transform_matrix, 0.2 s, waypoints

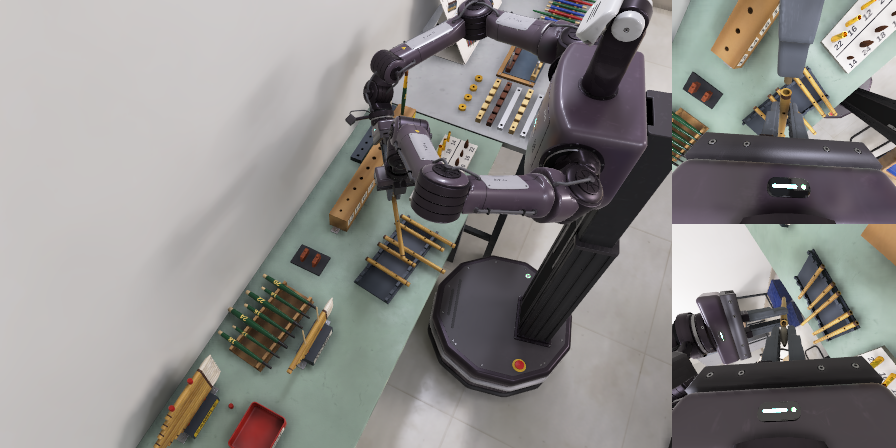R 478 30 1028, -35 77 -53, 25 -47 -85, 10. L 449 92 992, 5 -10 -99, -91 -42 0, 12. Base. Camera 331 986 2220, 17 -52 -84, -96 -27 -3
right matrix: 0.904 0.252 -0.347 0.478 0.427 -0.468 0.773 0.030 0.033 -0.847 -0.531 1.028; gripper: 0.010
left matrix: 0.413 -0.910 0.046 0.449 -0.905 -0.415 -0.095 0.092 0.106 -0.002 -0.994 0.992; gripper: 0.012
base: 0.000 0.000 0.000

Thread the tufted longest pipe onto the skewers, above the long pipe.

right matrix: 0.903 0.251 -0.347 0.475 0.427 -0.468 0.773 0.037 0.032 -0.847 -0.531 1.023; gripper: 0.000
left matrix: 0.414 -0.909 0.046 0.449 -0.904 -0.417 -0.094 0.092 0.105 -0.003 -0.995 0.992; gripper: 0.000
